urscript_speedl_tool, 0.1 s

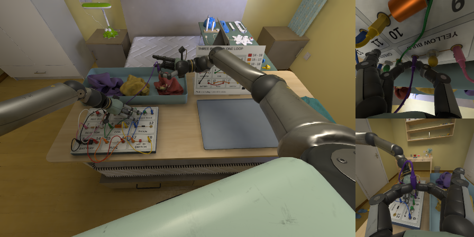R -92 399 562, -97 -1 -25, -25 0 97, 5, tips 0 -13 129, 23 87 142, 0 9 131, -23 82 143. L -289 623 495, 31 87 37, -86 9 51, 4, tips 0 10 144, 23 -78 145, 0 -12 146, -23 -86 142. Base. Head -19 54. Camera 684, 0 81 58, 100 0 0

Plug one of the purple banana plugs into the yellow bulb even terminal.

speedl(in_tool([0.000, 0.000, 0.000, 0.00, 0.00, 0.00]), a=5) # right
rq_move(255) # right
set_thumb([0.000, 0.000, 0.000]) # right
set_index([0.000, 0.000, 0.000]) # right
set_middle([0.000, 0.000, 0.000]) # right
set_ring([0.000, 0.000, 0.000]) # right
speedl(in_tool([0.000, 0.000, 0.000, 0.00, 0.00, 0.00]), a=5) # left
rq_move(255) # left
set_thumb([0.000, 0.000, 0.000]) # left
set_index([0.000, 0.000, 0.000]) # left
set_middle([0.000, 0.000, 0.000]) # left
set_ring([0.000, 0.000, 0.000]) # left
set_base([0.000, 0.000, 0.00])
set_head([0.00, 0.00])
